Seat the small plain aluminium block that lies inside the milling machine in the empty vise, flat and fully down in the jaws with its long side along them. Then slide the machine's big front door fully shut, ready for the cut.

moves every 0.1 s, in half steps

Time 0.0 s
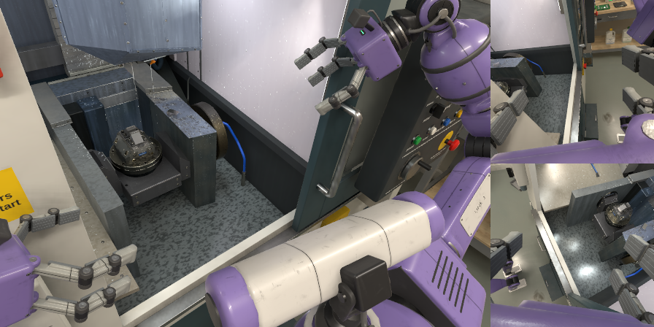C541 R535587406427569496493499600128e636606393 L453607327563536569574496433128e414664255

R500500500500500500460
R495522488502494506460
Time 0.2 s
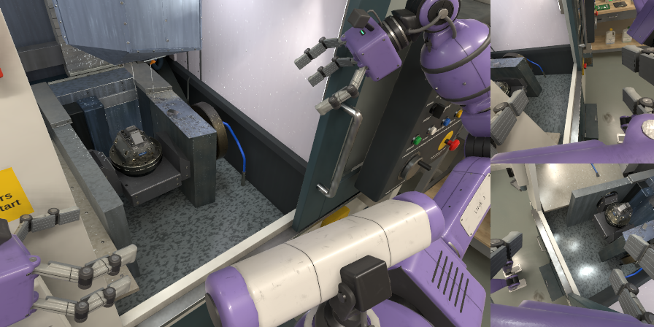C541 R535587406427569496493499600128e636606393 L453607327563536569574496433128e414664255

R488554468505482514460e478614572
R481578458506476519500
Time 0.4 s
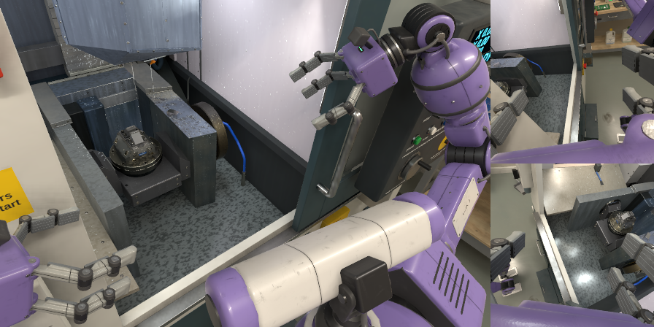C541 R534592402424565493488496599123e634618401 L453607327563536569574496433128e414664255

R482586455504474520460
R482586449506472522460
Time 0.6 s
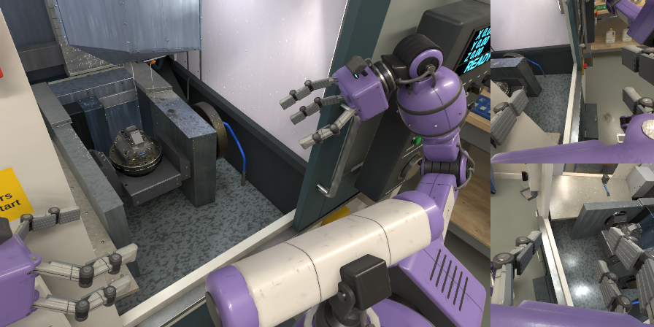C541 R532602397420559488479492597088e629635408 L453607328563536569574496433128e414664255

R482586446506472522470
R481586448504474520500e474630501
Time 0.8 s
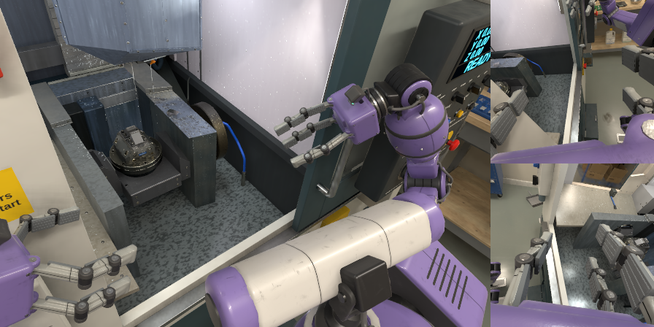C541 R529614390416550479468486594058e625652411 L453607327563536569574496433128e414664255

R482586449503474521500e478630484
R482586452504474523500
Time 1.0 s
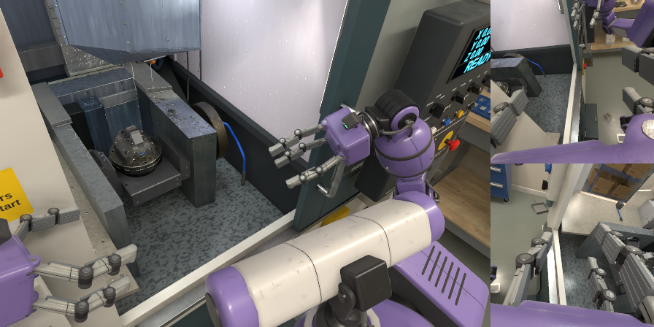C541 R527624384414543472461481590058e622666409 L453607327563536569574496433128e414664255

R477586456504476523500
R467586465504480520500
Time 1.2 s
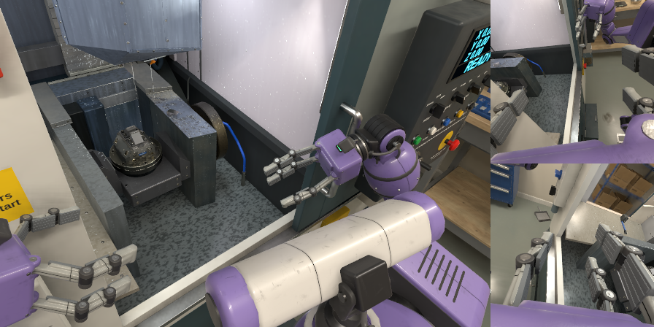C541 R524633380413536465455476586058e618682405 L453607327563536569574496433128e414664254

R458586476504486520500
R451580493506492519500
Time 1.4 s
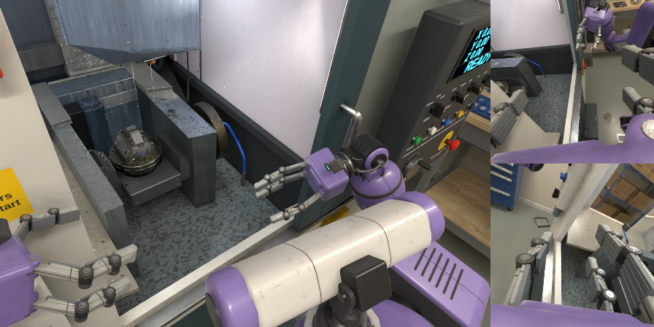C541 R519642378412529462454471584058e615695398 L453607327563536569574496433128e414664255

R443572510509498516500
R439560524509504513500
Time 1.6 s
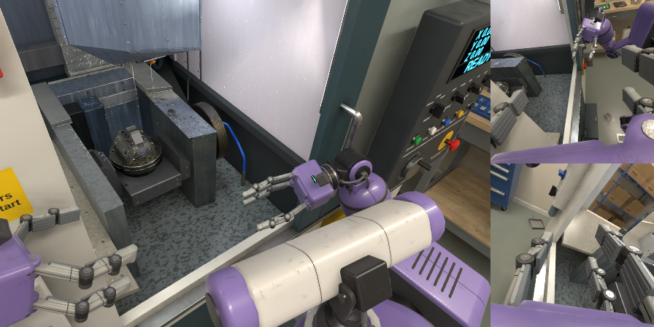C541 R514648379411526462455466582058e611705392 L453607327563536569574496433128e414664254

R441548533508508509500
R457530527507508505500
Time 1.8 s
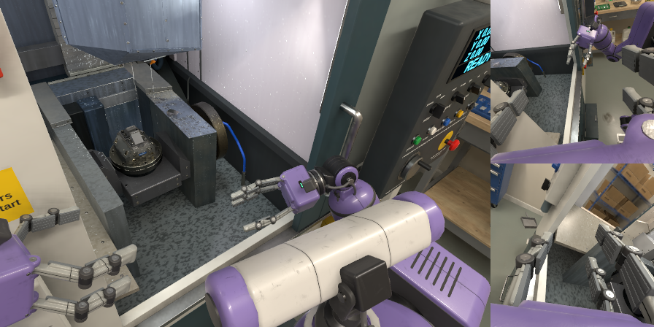C541 R508654382409523464458462582058e608710388 L453607327563536569575496433128e414664254

R481512514
hold
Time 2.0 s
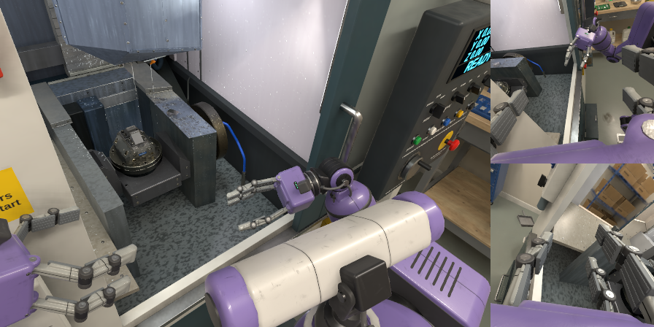C541 R505655384409523466460460583058e607711387 L453607327563536569574496433128e414664255

R501500502502502499500
hold
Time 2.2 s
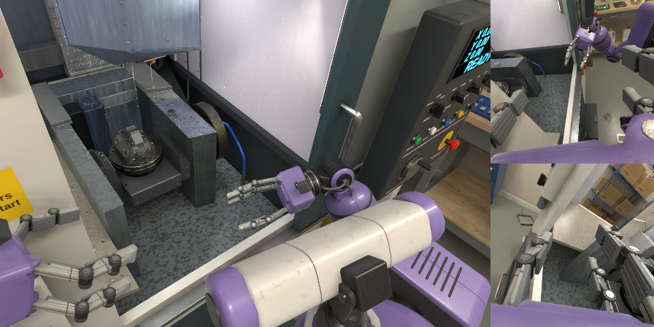C541 R505655384408523467460460583058e607710388 L453607327563536569574496433128e414664255

hold
R463506530504512507500e474518491
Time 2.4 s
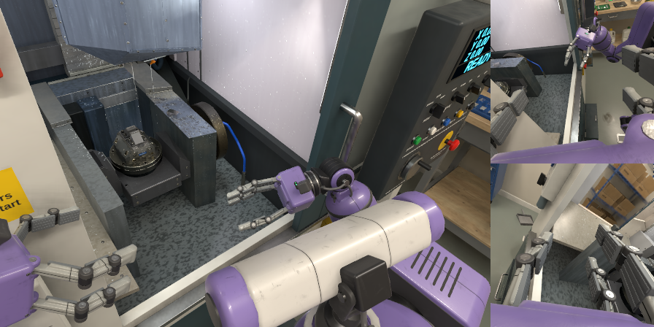C541 R504655384408523468462459583058e607710388 L453607327563536569574496433128e414664255

R427514559509524516500
R413516568512526519500
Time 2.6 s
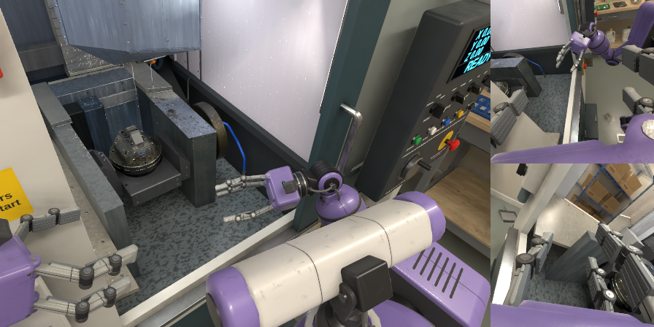C541 R495657392404517478472454584058e602714386 L453607327563536569574496433128e414664255

R416516568514528519500
R419516568516530518500
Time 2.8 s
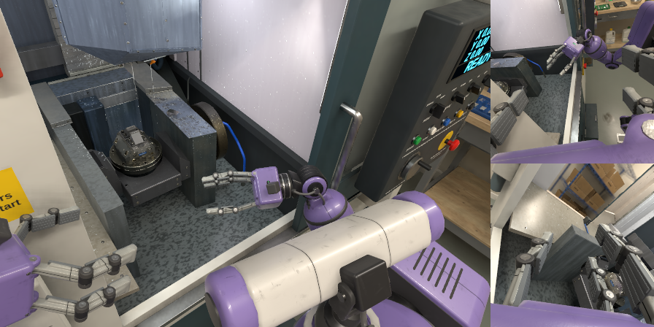C541 R486659399401511489484448584058e596717384 L453607327563536569574496433128e414664255

R419516568516530515500e436528476
R420514573514528509500e430518487
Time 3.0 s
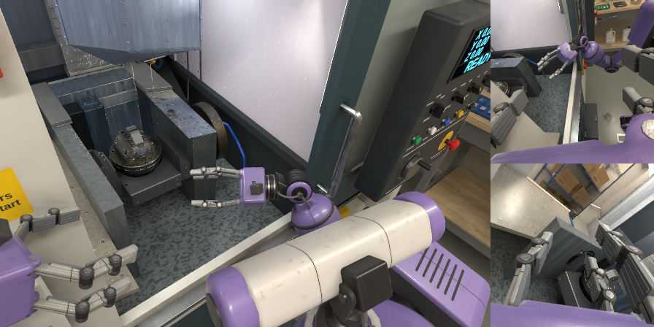C541 R479660405400507497493444582058e589720381 L453607327563536569575496433128e414664254

R421510577510528505500
R425506582508526501500
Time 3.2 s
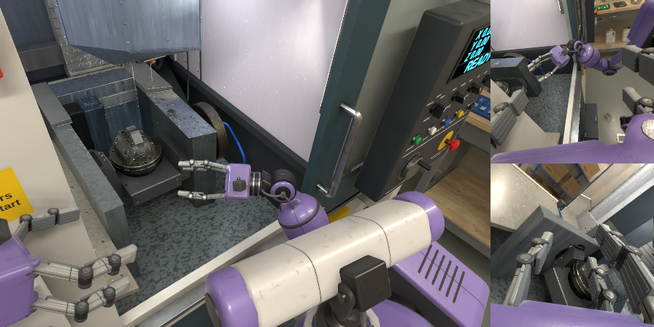C541 R468662415401505509504440580058e582720381 L453607327563536569574496433128e414664255

R432504583506522495500
R436502588501520489500
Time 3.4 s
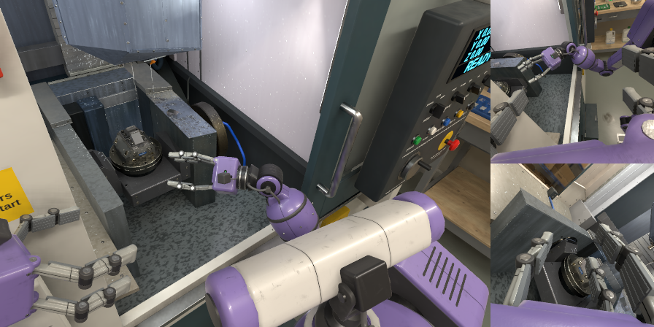C541 R461662424402508516508438578058e575718384 L453607327563536569575496433128e414664255

R440500592498518486500e431460542
R443496593496516480500e432448549
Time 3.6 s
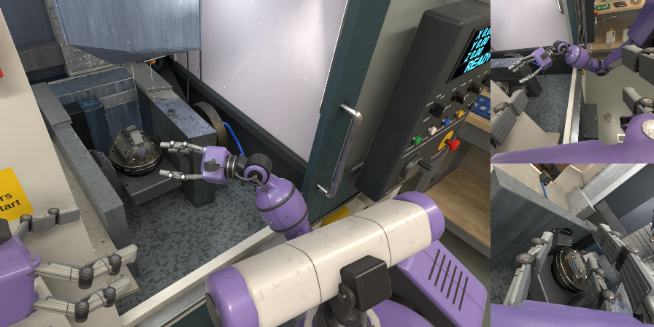C541 R456662432403512521509438578058e567714389 L453607327563536569575496433128e414664254

R447494594491514478500e435434557
R451492596490514477500e437424558
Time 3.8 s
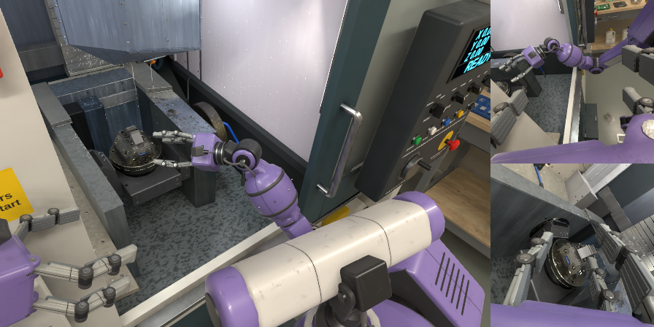C541 R448661445406523525507441580058e560707395 L453607327563536569575496433128e414664255

R454492599488514474500e437416555
R458490601486514475500
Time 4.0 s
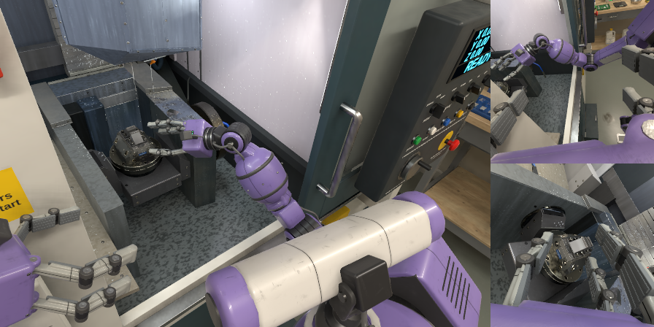C541 R444661453409531528506443582058e553698401 L453607327563536569575496433128e414664255

R464490601486516475500
R475492605486518475500
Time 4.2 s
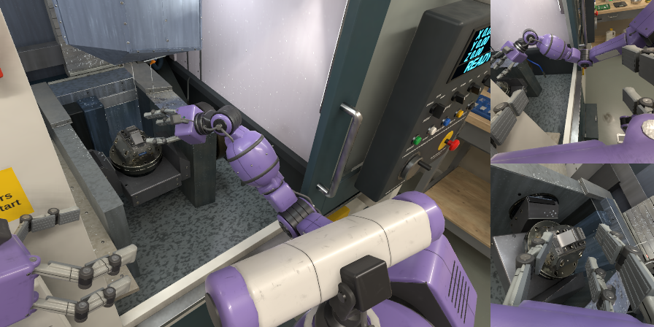C541 R440660464414540530505447585058e547687406 L453607327563536569575496433128e414664254

R485492607486520475500
R506494607486522478500e456398525
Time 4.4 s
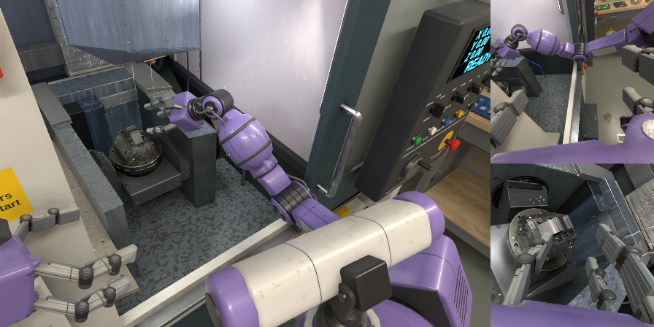C541 R438659478422552534506452588058e542675410 L453607327563536569575496433128e414664254

R526496602487524479500e466406519
R542500593487524482500e480416517
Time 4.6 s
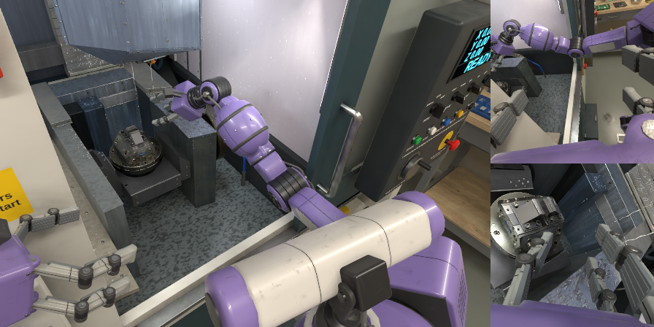C541 R441659489429560537510456589058e538665412 L453607327563536569575496433128e414664255

R549498583490522485500
R544500568491520487500
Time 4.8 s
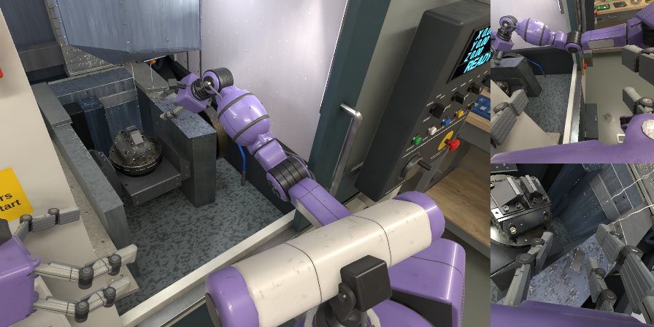C541 R446659497435565540515460590058e536656414 L453607327563536569575496433128e414664255

R538498555494516490500
R522498531
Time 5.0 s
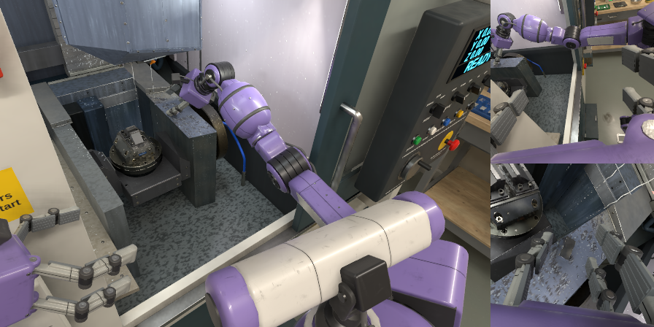C541 R449659502439568541518461590058e535649415 L453607327563536569574496433128e414664255

R508500512499504498500
R503500503
